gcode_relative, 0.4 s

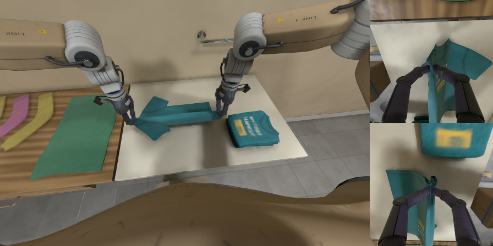R 411 -204 936, 0 0 -100, -100 0 0, 0, tips 0 -10 144, 0 7 144. L 413 176 937, 0 0 -100, 100 0 0, 0, tips 0 9 144, 0 -7 144. Base. Head -7 57. Camera 90 -9 1380, 53 -7 -84, -12 -99 0

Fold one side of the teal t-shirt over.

T1 G91 G1 X-8.3 Y0.4 Z33.6 A0.0 B0.0 C0.0 S0.0
T2 G91 G1 X-8.5 Y-0.5 Z33.8 A0.0 B0.0 C0.0 S0.0
